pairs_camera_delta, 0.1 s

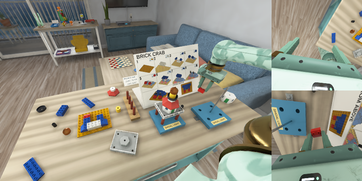R 379 -16 614, 0 74 67, -61 -53 58, 30. L -553 124 186, 0 74 67, 83 -37 41, 110. Base. Camera 1279, 0 -74 -67

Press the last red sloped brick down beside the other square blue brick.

R: position x=-22 y=-38 z=-20 rotation rx=-0.3 ry=-0.1 rz=-0.1 grip=-30 | L: position x=+0 y=+0 z=+1 | base forward=+0 left=+0 turn_left=+0.0
